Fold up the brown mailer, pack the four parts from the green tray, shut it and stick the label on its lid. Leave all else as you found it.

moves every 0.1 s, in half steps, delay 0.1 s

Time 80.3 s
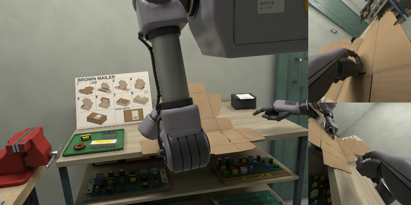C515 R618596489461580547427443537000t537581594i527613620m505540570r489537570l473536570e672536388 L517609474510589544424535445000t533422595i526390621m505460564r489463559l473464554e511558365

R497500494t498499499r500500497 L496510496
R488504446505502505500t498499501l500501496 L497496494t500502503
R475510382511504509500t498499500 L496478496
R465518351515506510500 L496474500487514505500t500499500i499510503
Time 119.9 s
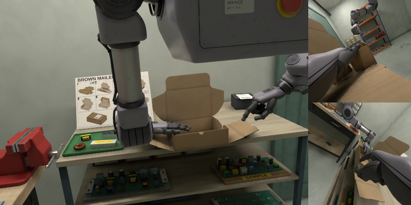C515 R595582460479598502403479509002t531557615i526610623m505539585r489534570l474533560e665523389 L508606471546588493412545485029t556396574i530357597m505347602r480356597l455375580e481558398

Rt486444502m500560528r495570540l486568537 Lt503501501
Rt492469496m500538506l488559516 Ll501502503
Rm500514499l493532498 Ll501503504
Rr499508499l498510497 Lt504502501l501503504
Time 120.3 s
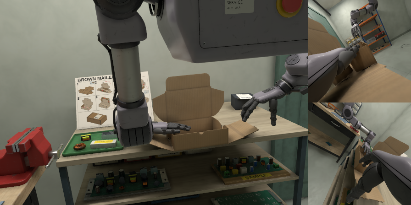C515 R595582460479598502403479509096t516490624i526605624m505603626r484601622l462594607e665523389 L508606471546588493412545485029t554396574i530357597m505347602r480356597l455376582e481558398

R501502494l499506497 Lt503501501l501503504
Lt504502501
Rl499504498 Ll500501501
Lt504502500l500501501
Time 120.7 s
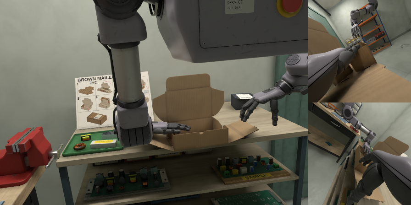C515 R594582459479598502403479509096t516488623i526606624m505606625r484606622l461600604e665523388 L508606471546588493412545486029t556396575i530357597m505347602r480356597l456378585e481558398

hold
hold
Lt504502500
Lt503501501l500500501
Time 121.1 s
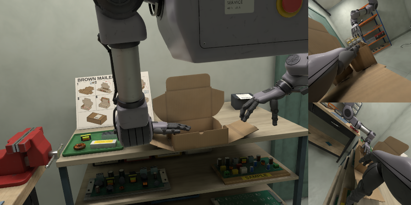C515 R595582460479598502403479509096t516488623i526606624m505606625r484606622l460602603e665523388 L508606471546588493412545486029t554396574i530357597m505347602r480356597l456378585e481558398

hold
hold
Lt506502500
hold
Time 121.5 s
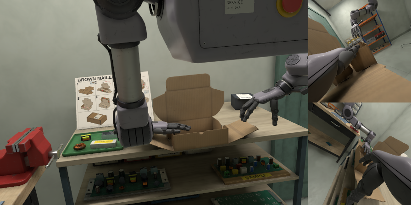C515 R595582460479598502403479509096t516488623i526606624m505606625r484606622l460602603e665523388 L508606471546588493412545486029t555396575i530357597m505347602r480356597l456377584e481558398

hold
Lt505503500
Lt504502501l501502503
hold
Lt504502501
Lt504502500
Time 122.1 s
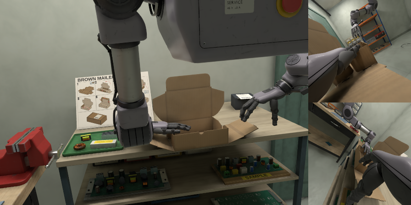C515 R595582460479598502403479509096t516488623i526606624m505606625r484606622l460602603e665523388 L508606471546588494412545486029t556396575i530357597m505347602r480356597l456377584e481558398

hold
hold
Lt503501500
Lt506502500
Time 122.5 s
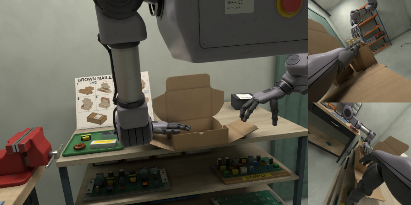C515 R595582460479598502403479509096t516488623i526606624m505606625r484606622l460602603e665523388 L508606471546588494412545486029t555396574i530357597m505347602r480356597l456377585e481558398

Lt505502500
Lt504502500
hold
R504500501500498500500t499506502i499494502m500498500r500498500l500499501 Lt503502501
R516502525500488498500t499510501i499490501m500495500r500495500l501496502 Lt503501501
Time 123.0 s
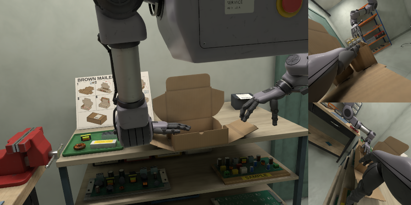C515 R595582460479598502403479509096t515488623i526605624m505606625r484606622l460602603e665523388 L508606471546588494412545486029t555396574i530357597m505347602r480356597l456377585e481558397

R528504551501478494500t500512501i499488501m500491500r501492500l501494503
R533506562499472494500t500512500i499489500m500490500r501490500l502493503
R537506559499472494500t500510500i499490500m500489500r501489500l501494503 Lt504502500
R540508553499476496500t500504500i500495500m500489500r501489500l501494502
